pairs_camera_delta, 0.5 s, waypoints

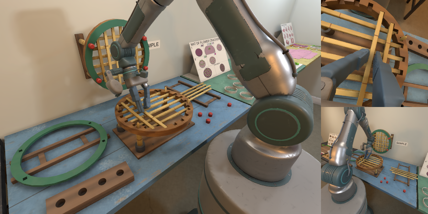R -77 10 686, 30 95 12, -78 31 -55, 15. Base. Camera 516, 0 -84 -54

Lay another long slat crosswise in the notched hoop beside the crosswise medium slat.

position x=+40 y=-80 z=+16 rotation rx=+0.3 ry=-9.4 rz=-6.1 | base forward=+0 left=+0 turn_left=+0.0
